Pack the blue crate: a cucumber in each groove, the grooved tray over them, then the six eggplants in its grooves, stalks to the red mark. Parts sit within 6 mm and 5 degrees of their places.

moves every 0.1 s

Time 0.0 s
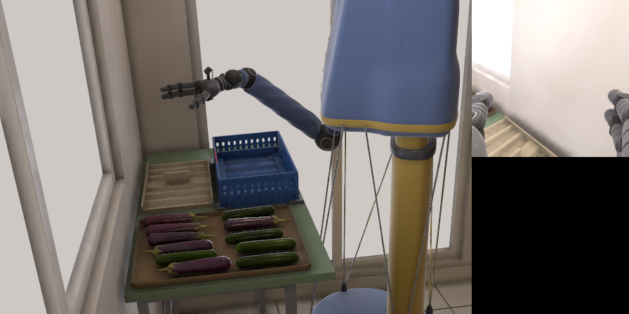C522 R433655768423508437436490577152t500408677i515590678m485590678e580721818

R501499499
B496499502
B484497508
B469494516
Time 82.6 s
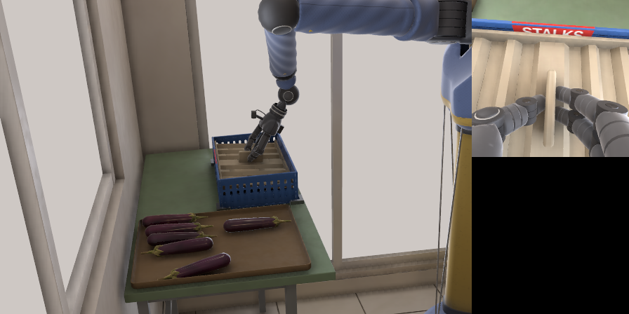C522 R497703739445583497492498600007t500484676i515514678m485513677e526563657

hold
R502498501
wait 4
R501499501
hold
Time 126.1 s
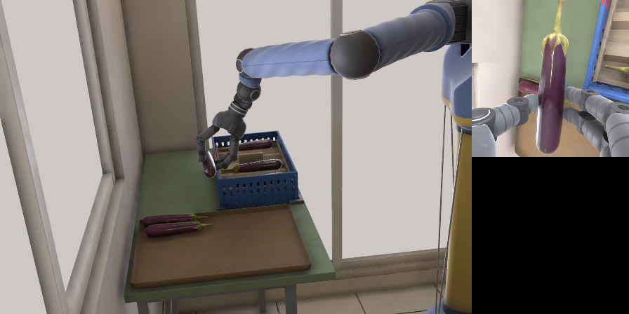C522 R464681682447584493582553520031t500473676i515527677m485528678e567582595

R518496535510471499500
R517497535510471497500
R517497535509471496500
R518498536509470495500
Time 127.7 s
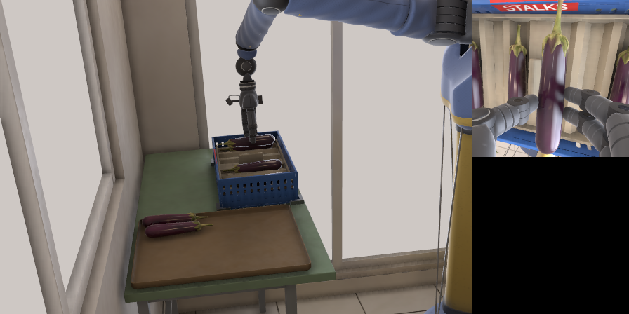C522 R500692752502598479490521597031t500473676i515527677m485528678e523551677

R508514513e495502524
Re497504510
hold
hold
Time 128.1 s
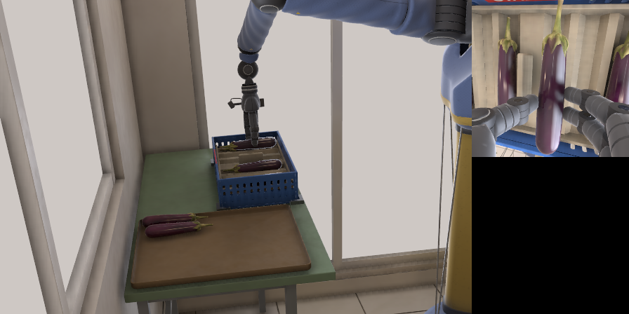C522 R501695754502598479491521597031t500473676i515527677m485528678e522551682

hold
hold
R501499501
R501499501
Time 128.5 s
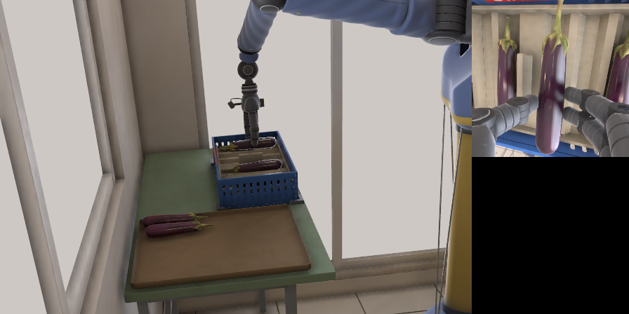C522 R501695754502598480491521597031t500473676i515527677m485528678e522551682

hold
hold
R502506500
R503514500
R502518501
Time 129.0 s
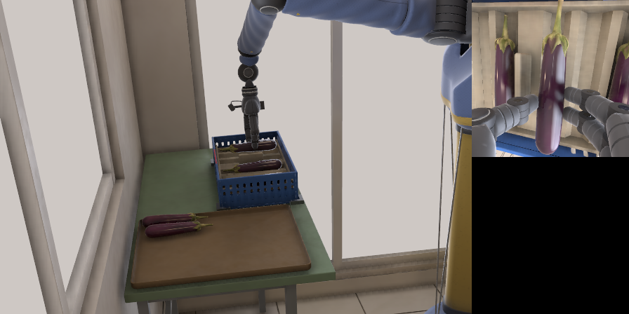C522 R501698754502598480491520597031t500473676i515527677m485528678e521553683

R502517501
R502513501
R502508500
R501503500
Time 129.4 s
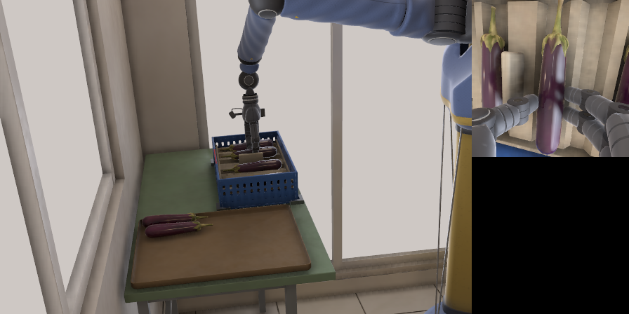C522 R501704754502598479491521597031t500473676i515527677m485528678e520555685

hold
hold
hold
Rt500504499i500498500m500497499
Rt500501500i500499500m500499500
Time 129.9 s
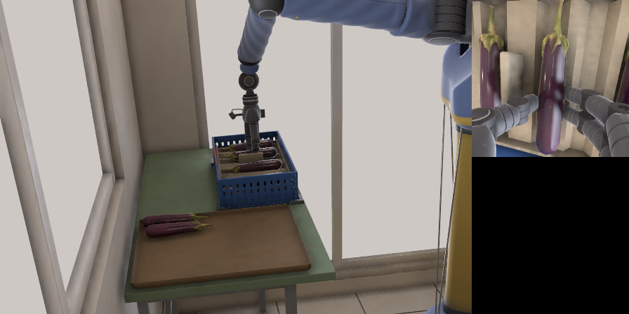C522 R501705754502598480491520597032t500473676i515527678m485528678e520555685

Rt500498500i500501500m500502500
Rt500497500i500503500m500503500
hold
Ri500501500m500501500
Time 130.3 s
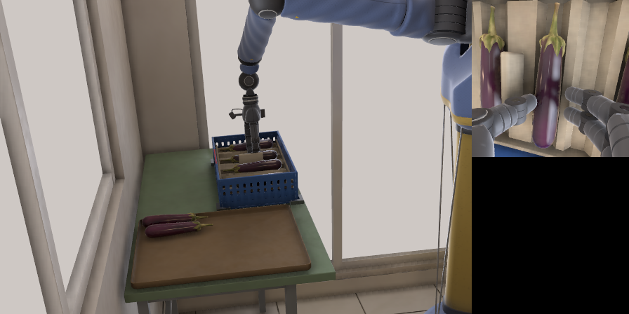C522 R501705754502598480491520597037t500470676i515529678m485530678e520555685

R501491500t500499500
R500478499
R497468492500500504500i500501500
R492466482501500509500t500499500
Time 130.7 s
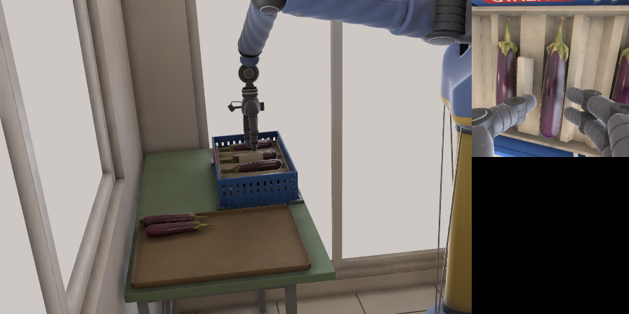C522 R499696752498598480490520598038t500469676i515530678m485530678e522552681

R486469471501500514500t500496500i500504500m500503500
R480476462501500517500
R477485457501500518500m500503500
R476491457501501519500e515483469
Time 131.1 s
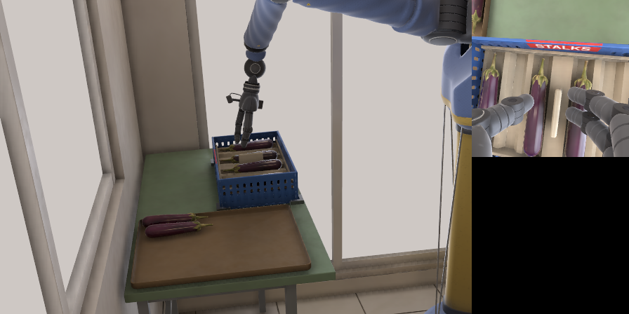C522 R489687735474595482486514598045t500465676i515533678m485533678e528542665

R476494456501502519500e515487470
R476497455502502519500e516492467
R475499453503502518500e517498462
R474501452503502516500e517504460
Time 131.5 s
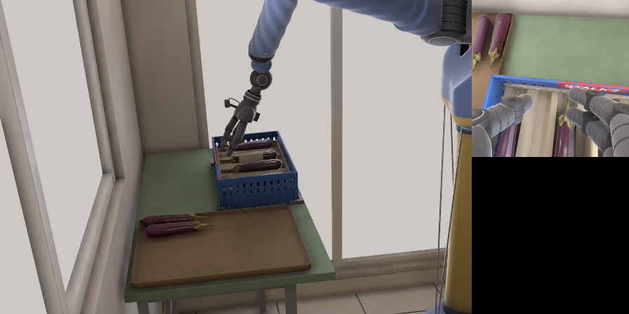C522 R479686718453587486485508599046t500465676i515534678m485534678e536537650

R473503452503502514500e518508457
R473504452503502510500e520513455
R473505452503503506500e523513453
R473506453504503503500e524514455
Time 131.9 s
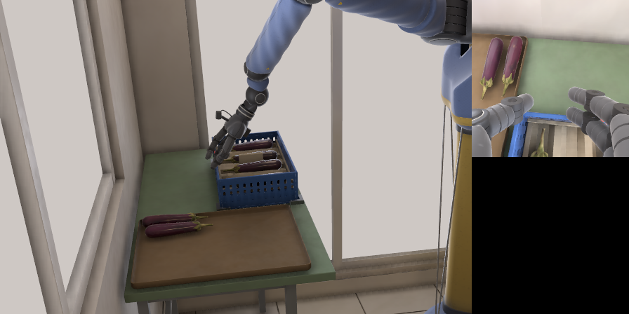C522 R464689695440579492488502599046t500465676i515534678m485534678e545539631

R472506453505503500500e523514461
R472507453505503496500e520514467
R471507453505503493500e515514475
R471508454506502490500e508515483
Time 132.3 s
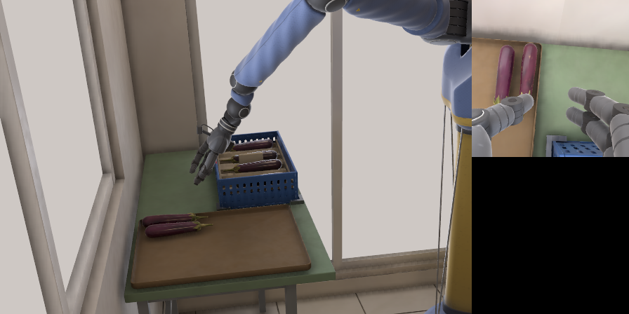C522 R451693675445584499491495600046t500465676i515534678m485534678e554543617

R471509454506502488500e502517490
R471510454505501488500e496519496
R472512454505501488500e488524503
R472513454504501488500e483526509
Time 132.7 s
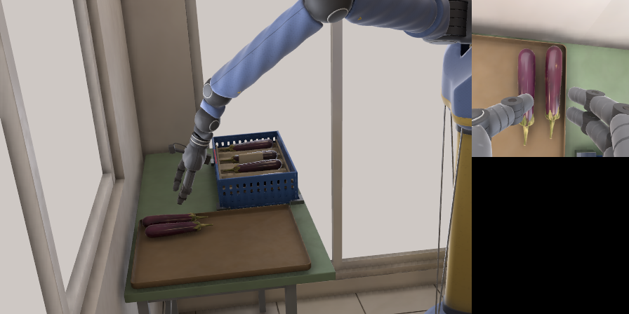C522 R440698657460591506492490599046t500465676i515534678m485534678e554549614

R476515461504500490500e480530512
R481516469503500492500e481532512
R489512481501500496500e485525510
Re491515506
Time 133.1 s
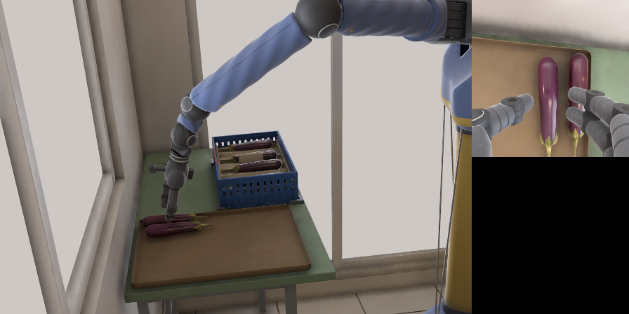C522 R431705643472595511491486599046t500465676i515534678m485534678e549559617

R502498499
R503497501499500500500
hold
R500499501
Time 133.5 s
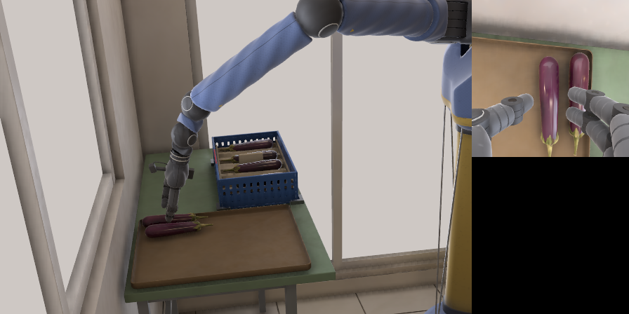C522 R432705643472595511491486599046t500465676i515534678m485534678e549559618

R500503501500499497500
R500510502501498492500
R499515503502498488500
R499516503502498486500
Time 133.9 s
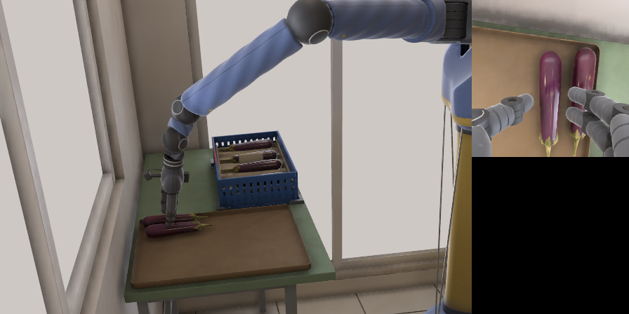C522 R431711644484598512487486598046t500465676i515534678m485534678e543564623

R500517503502498487500
R500518502501499489500
R501517501501499492500
R501513502e488533517
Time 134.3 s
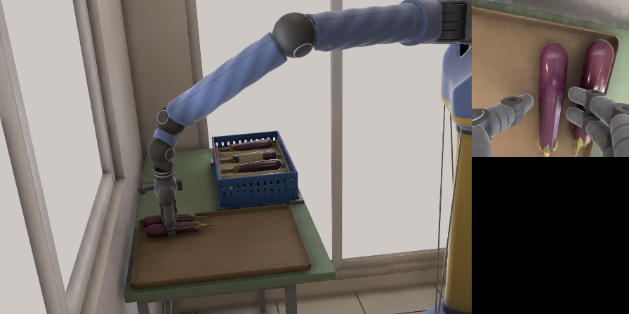C522 R431719644498599515483485597046t500465676i515534678m485534678e535574634

R502508502t500501500i500499500m500499500
R503503502499500500500t500504499i500497499m500496499
Rt500501500i500499500m500499500
Rt500503500i500497500m500497500
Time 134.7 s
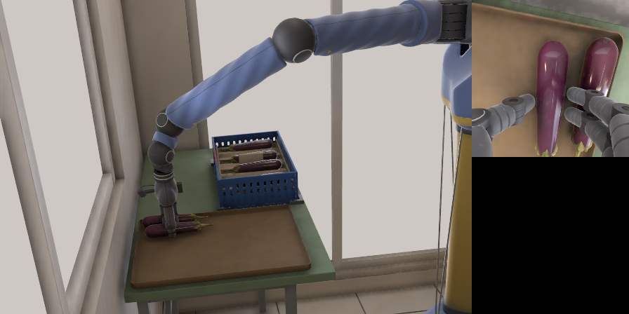C522 R431721645498599514483486598042t500467676i515532677m485532678e534578635

R501499501t500500501i500500501m500500501
Rt500504500i500497500m500497500
Rt500507499i500495499m500494499
Rt500508498i500494499m500493499
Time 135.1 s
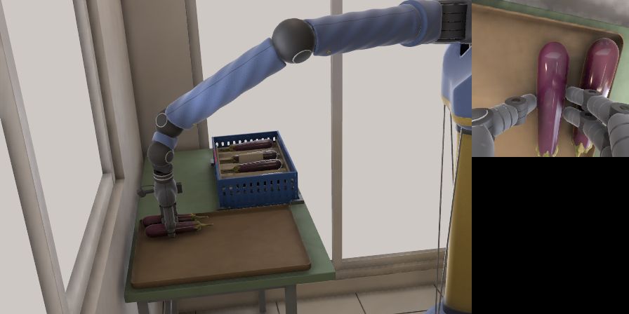C522 R430721645498599514483486598035t500471676i515529678m485528678e534578635

Rt500507498i500494499m500494499
Rt500507498i500494499m500495499
Ri500494499m500495499
hold
Rm500495499
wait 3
R503497500
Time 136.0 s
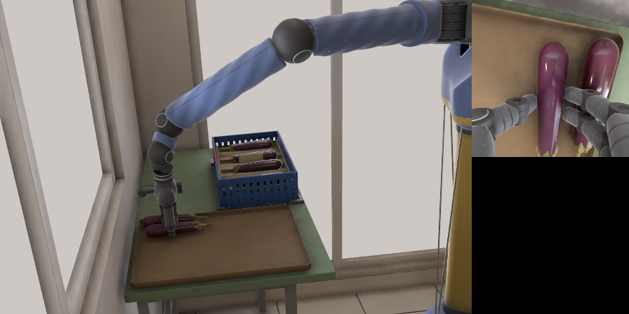C522 R431721645498599514483486598033t500472676i515528678m485527678e534578635

hold
hold
hold
R502485500
R503472500
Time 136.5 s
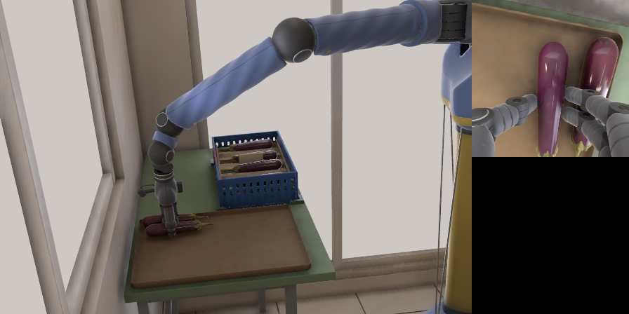C522 R431719645498599514483486598033t500472676i515528678m485527678e534577634

R506462503500502501500
R510458510500506503500
R516460521498516509500e517470481
R522464532496525514500e523465477
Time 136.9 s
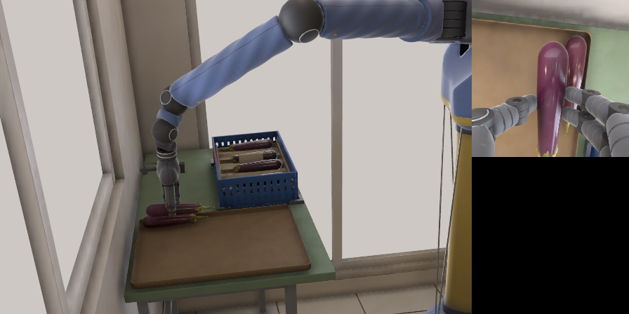C522 R433705647495599513490487599033t500472676i515528678m485527678e541561627

R526470540493531516500e521462485
R526475543491534517500e515461496
R525482543489535516500e508464506
R524485541487534515500e503466514
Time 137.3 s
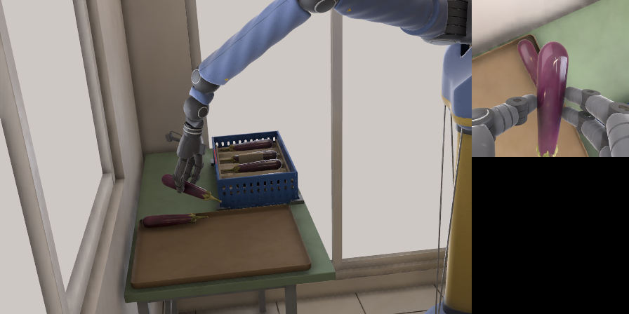C522 R443694664476597508538502593033t500472676i515528678m485527678e549542624

R524488540485533514500e498469522
R524489539484533512500e494471530
R524489539482534509500
R524490539480534507500
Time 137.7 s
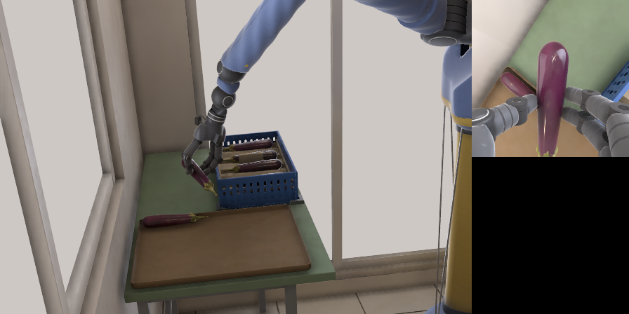C522 R454689683459591501577535554033t500472676i515528678m485527678e548526636

R523492540479533504500
R523493541479533502500e483480556
R522494539480533498500e485481557
R522494539480534495500e487485557
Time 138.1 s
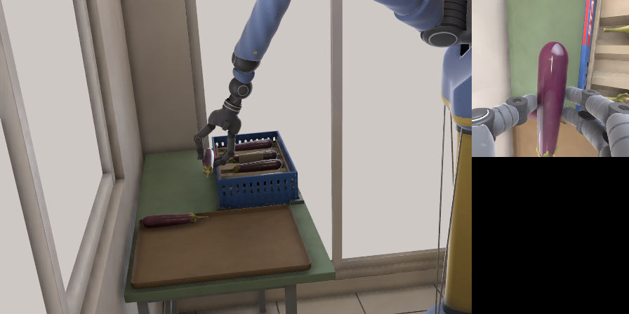C522 R463686699454589495589546498033t500472676i515528678m485527678e543515659

R522494539481534492500e490488553
R522494540483534490500e492490550
R522495540485534488500
R522496540487534486500
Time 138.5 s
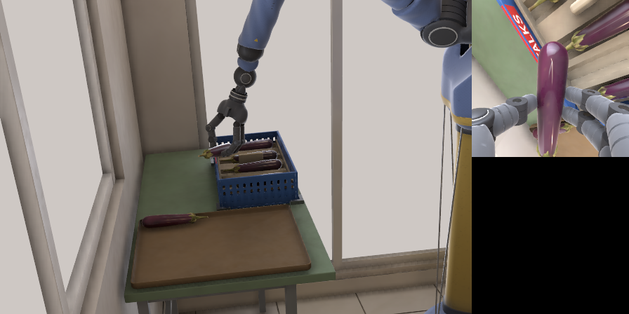C522 R472685716463593492579526444033t500472676i515528678m485527678e541508680

R522498542489534484500
R522498543491534482500
R523499545494535481500
R524500547497534482500e489515518
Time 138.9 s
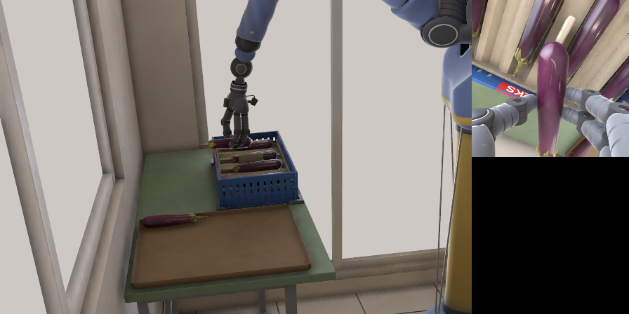C522 R482685734484598493543500410033t500472676i515528678m485527678e540507694

R525503548499529484500e486521514
R526505549501523487500e486521520
R526508549501513492500
R526512547
